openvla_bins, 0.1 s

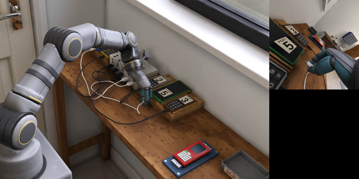R 34 41 1355, 1 87 50, 48 43 -76, 8, tips 13 30 105, 18 50 106, 4 49 106. Base. Camera 1689, 5 -80 -60

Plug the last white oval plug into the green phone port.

128 128 128 128 128 128 0 128 127 128 128 128 128 128 128 128 128 128 128
